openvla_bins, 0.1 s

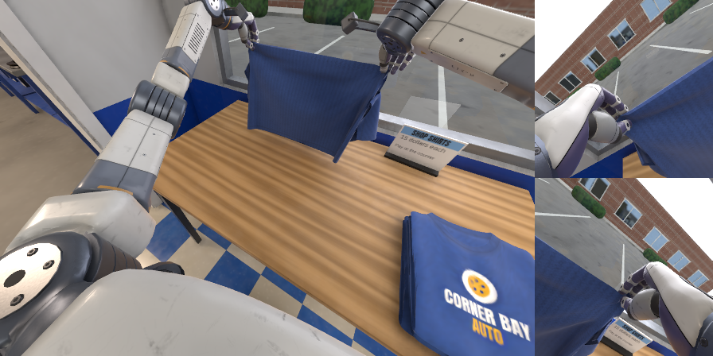R 319 -299 494, 25 30 92, 48 -87 15, 0, tips 12 51 120, 21 56 124, 2 58 125, -13 52 122, -27 54 109. L -55 -479 650, 25 29 92, -47 87 -15, 0, tips 16 -45 122, 22 -60 126, 3 -57 125, -13 -53 122, -28 -54 109. Base. Head 24 49. Camera 531, 0 -66 -75

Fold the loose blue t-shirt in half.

130 127 128 129 128 128 0 128 128 128 128 128 128 128 128 128 128 128 128 128 128 128 130 127 128 128 128 128 0 128 128 128 128 128 128 128 128 128 128 128 128 128 128 128 128 128 128 128 128
